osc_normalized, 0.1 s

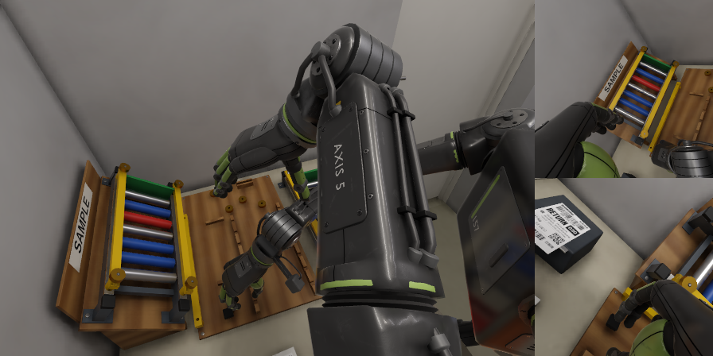R 523 121 94, 2 -2 -100, 76 65 0, 31, tips 15 24 124, 24 69 125, 7 70 125, -10 41 66, -21 39 59. L 455 92 460, 0 0 -100, -100 0 0, 96, tips 15 12 123, 21 -106 124, 4 -106 125, -13 -107 122, -28 -104 102. Base. Camera 337 381 782, 26 -67 -70, -95 -31 -6

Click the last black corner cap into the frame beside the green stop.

[0.092, 0.029, -0.064, 0.009, 0.013, 0.010, 0.35, 0.000, 0.000, 0.000, 0.000, 0.000, 0.000, 0.000, 0.000, 0.000, 0.000, 0.000, 0.000, 0.000, 0.000, 0.000, 0.000, 0.000, 0.000, 0.000, 0.000, 0.000, -1.00, 0.000, 0.000, 0.000, 0.000, 0.000, 0.000, 0.000, 0.000, 0.000, 0.000, 0.000, 0.000, 0.000, 0.000, 0.000, 0.000, 0.000, 0.000]
